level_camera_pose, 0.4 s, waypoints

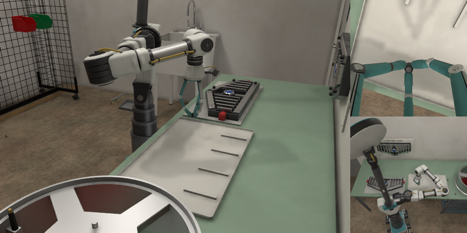R 73 503 1155, 0 100 -1, -52 -1 -86, 11, tips 0 -11 199, 10 6 199, -11 6 199. Base. Camera 611, 0 41 91, 100 0 0
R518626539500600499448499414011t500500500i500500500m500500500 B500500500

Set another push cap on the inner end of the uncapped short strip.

R536626580500600500448500414000t500510497i486493494m513492495
